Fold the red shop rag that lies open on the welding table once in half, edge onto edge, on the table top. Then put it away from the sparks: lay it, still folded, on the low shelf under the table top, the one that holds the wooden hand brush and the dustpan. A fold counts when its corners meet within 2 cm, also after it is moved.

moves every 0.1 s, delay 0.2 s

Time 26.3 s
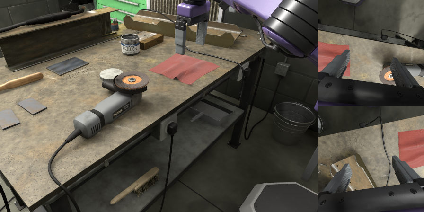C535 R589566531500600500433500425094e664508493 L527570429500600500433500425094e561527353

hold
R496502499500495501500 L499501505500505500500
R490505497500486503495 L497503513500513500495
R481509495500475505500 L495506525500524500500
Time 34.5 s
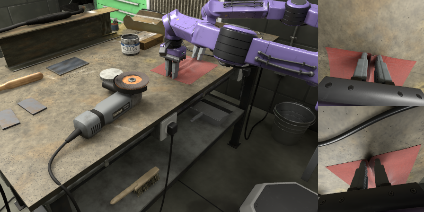C535 R546618515475593472573500432010e642563511 L516619474500600500421499561010e550555398

R497504498500500500495 L497504498500500500495
R497504498500500500495
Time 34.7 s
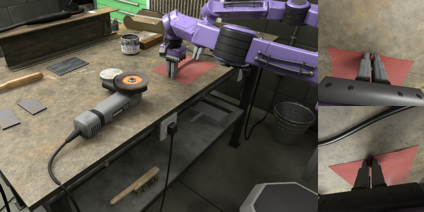C535 R546618515474593473573500432010e642563511 L516619474500600500421500561009e550555398

hold
hold
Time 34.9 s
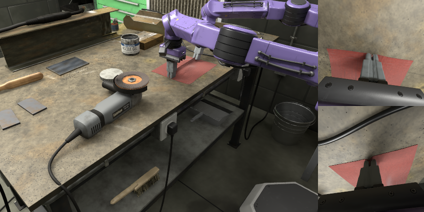C535 R546618514474593473573500432003e642563511 L516619474500600500421499561003e550555398

hold
hold
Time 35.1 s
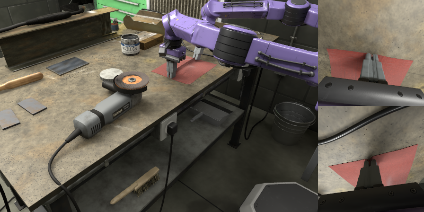C535 R546618514474593473573501432003e642563511 L516619474499600501421499561003e550555398

hold
R497491501502497501497 L496491500501499502497
R496478502503494504500 L494478502503499504500
R494464504505492506500 L492464504505499507500
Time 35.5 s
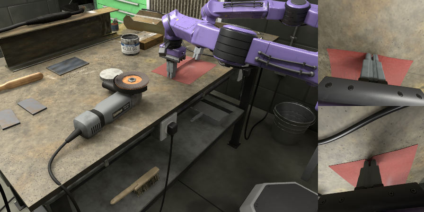C535 R546618514474593473574501432002e641563511 L515619474499600501421499561003e550555397

R495455505506492508504 L492455505506499508504e501482490
R494453506507495508500 L491453506506500508500e502483492
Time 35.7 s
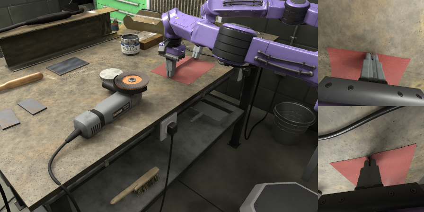C535 R544613515473593474576504436002e642560511 L514614474496600503421495561003e550552396

R493455507507498508500 L489456508506501508500e502486495
R491459508507500508500 L486459509506502508500
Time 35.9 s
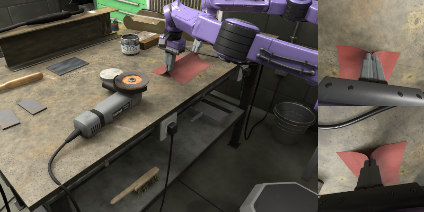C535 R544604516468592477579512439002e643557511 L512605476491599507421488560003e550550394

R493463507506502507500 L487463508506503507500
R501474499504503505500 L495474501504503505500
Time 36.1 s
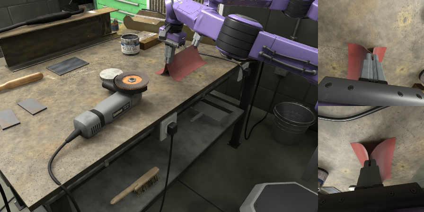C535 R542599517466592480578516440002e644553512 L511600477488599510422484560003e550547394

R511487491501504502500e520487518 L505488493501504502500
R519502484499504499500e522492522 L513502487499504499500
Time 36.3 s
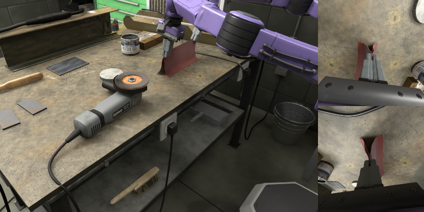C535 R542593517462591483576521439002e645550513 L509594477484598513424479562003e551545393

R523512481497503497500 L517512484497503497500
R524519480496503495500 L519518482496503496500
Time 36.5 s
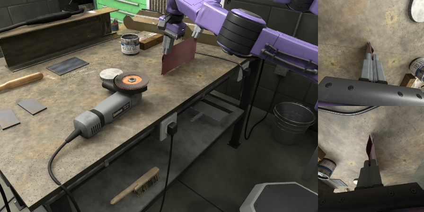C535 R545593514462591483575520437002e649548516 L512595475485598513425480563003e550545391

R524522480496502495500 L520522481495502495500
R523525480496501494500 L520525480495501495500
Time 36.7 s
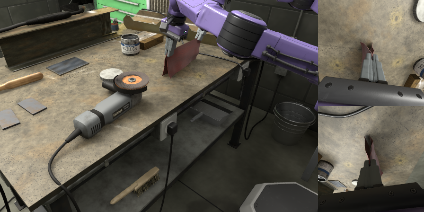C535 R548595512463591482574518436002e652548519 L514597474487598512426482564003e550545388

R522527481495500494500 L520527481495500495500
R522529482495500494500 L520529481495500495500e496510486
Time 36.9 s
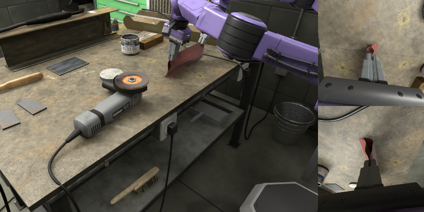C535 R551599509465592481574515435002e655548521 L517600471489599509426486565003e549546386

R521530483495500494500 L520530481495500495500
R521530483495500494500 L521530481495500494500
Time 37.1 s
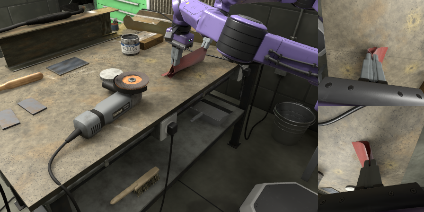C535 R555604505468592478575510434002e656549523 L521606467492599506425490566003e548547383

R521530483495500494500 L521530481495500494500
R520529483496500495500 L520528482495500495500
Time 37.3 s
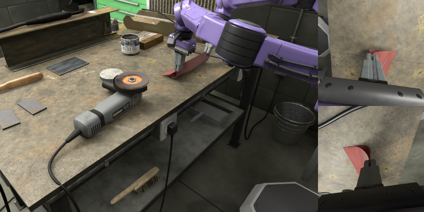C535 R558609503471592475575506434002e657550524 L524610464495600504425494566003e548548381

R519526485496500495500 L517525484496500495500
R513518489e504508505 L512518488497500497500
